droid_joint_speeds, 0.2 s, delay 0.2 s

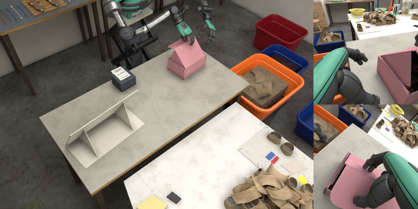R joints 66 20 -65 105 31 -92 73, 502 37 188, 1 13 -99, 100 -3 1, 67, tips 15 6 125, 24 87 126, 6 88 125, -10 41 64, -21 40 58. L joints 55 70 -67 105 85 -20 31, 534 190 135, 9 -62 -78, -98 7 -17, 83, tips 15 2 124, 24 -96 125, 7 -96 125, -10 -40 66, -21 -39 60. Torso joints 285. Base. Camera 1463 -1200 1341, -46 46 -76, 70 71 1

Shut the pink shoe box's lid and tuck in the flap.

[0.00, 0.00, 0.00, 0.01, 0.00, 0.00, 0.00, 0.29, -0.002, -0.007, 0.000, 0.000, 0.000, 0.000, 0.000, 0.000, 0.000, 0.000, 0.000, 0.010, 0.000, 0.000, 0.000, 0.42, -0.95, 0.05, -1.21, 0.24, -1.09, -1.37, 0.13, 0.000, 0.000, 0.000, 0.000, 0.000, 0.000, 0.000, 0.000, 0.000, 0.000, 0.000, 0.000, 0.000, 0.000, 0.000, 0.000, 0.000, 0.000, 0.00]
